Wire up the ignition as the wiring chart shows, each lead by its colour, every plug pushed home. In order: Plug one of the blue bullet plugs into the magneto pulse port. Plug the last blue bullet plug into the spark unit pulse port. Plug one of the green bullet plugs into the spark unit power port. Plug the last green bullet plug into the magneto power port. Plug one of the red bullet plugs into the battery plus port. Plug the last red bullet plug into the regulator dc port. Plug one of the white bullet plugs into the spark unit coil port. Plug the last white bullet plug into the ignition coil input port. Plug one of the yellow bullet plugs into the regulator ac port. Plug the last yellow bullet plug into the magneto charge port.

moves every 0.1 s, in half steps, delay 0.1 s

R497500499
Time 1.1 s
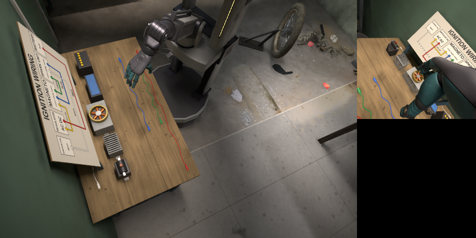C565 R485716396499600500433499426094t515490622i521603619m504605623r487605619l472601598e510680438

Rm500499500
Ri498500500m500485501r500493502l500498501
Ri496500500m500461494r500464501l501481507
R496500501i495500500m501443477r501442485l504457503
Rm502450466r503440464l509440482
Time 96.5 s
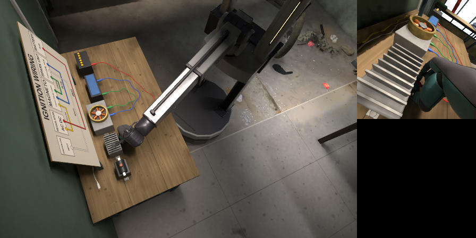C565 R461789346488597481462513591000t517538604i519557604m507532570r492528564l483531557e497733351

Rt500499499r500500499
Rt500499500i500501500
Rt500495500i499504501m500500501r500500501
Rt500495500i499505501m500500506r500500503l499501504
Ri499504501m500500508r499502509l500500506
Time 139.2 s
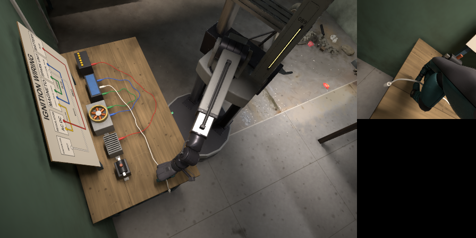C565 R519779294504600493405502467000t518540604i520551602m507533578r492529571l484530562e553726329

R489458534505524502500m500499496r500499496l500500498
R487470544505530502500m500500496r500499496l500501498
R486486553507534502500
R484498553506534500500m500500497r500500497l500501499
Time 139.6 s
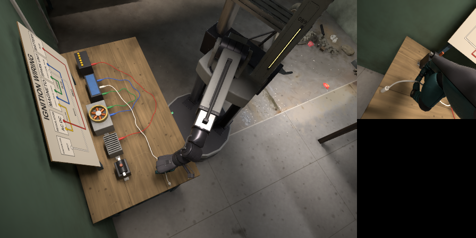C565 R517770302502600495401501483000t518540604i520551602m507532573r492528567l483530558e553718332

R485504551504532500500m500500497
R489506538504524500500
Rr499501498
hold
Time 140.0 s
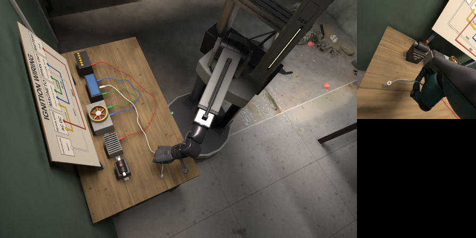C565 R514769313501600497400502505000t518540604i520551602m507532570r492528565l483531557e553717335

hold
R499504498
hold
hold
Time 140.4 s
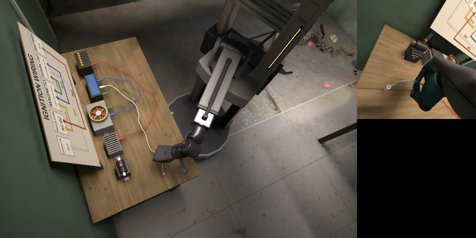C565 R514769313501600498400501506000t518540604i520551602m507532570r492529564l483531556e552718335

hold
hold
hold
hold
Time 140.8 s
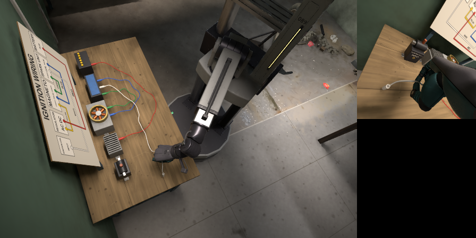C565 R514769313501600498400501506000t518540604i520551602m507532570r492529564l483531556e552718335

R496518517502510499500
R492532535502520499500
R490540547502524499500
R491542549502524499500
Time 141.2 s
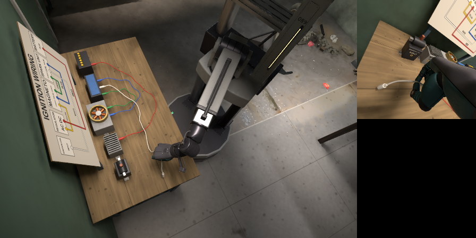C565 R513772317501600498401502513000t518540604i520551602m507532570r492529564l483531556e552720337

R490544547502524499500
R489546545502522499500
R490550542502520499500
R492554540501518497500
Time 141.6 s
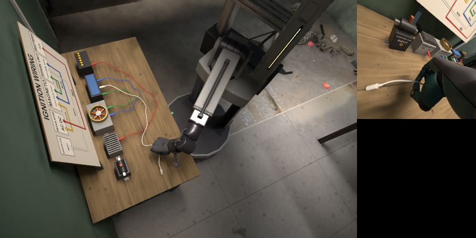C565 R511781327502600499404502529000t518540604i520551602m507532570r492529564l483531556e550726342

R491556533501516497500
R494558528501514497500
R495554521499510498500
R496542517499508498500
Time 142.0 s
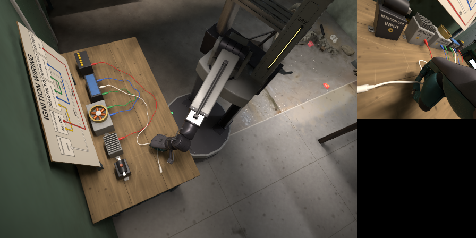C565 R509792335503600498409504540000t518540604i520551602m507532570r492529564l483531556e547735345

R498524507
R500512500
hold
hold
